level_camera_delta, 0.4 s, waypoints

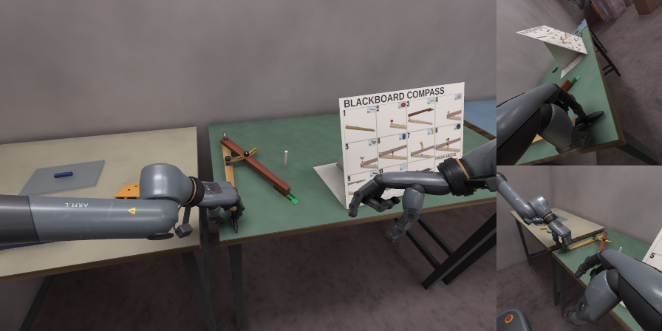R 241 367 278, -38 87 -32, -64 -1 77, 36, tips 17 10 124, 27 82 125, 6 44 75, -13 40 67. L -53 484 382, 7 98 17, -87 14 -47, 12, tips 17 -26 124, 25 -67 125, 6 -44 74, -13 -40 66. Base. Head -10 39. Camera 508, 0 63 77, 100 0 0

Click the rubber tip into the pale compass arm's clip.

R499501502500500500501t500500500i500500500m500501500r500500500 L505492493499499503499t500500500i500502500m500500500r500500500 E505501
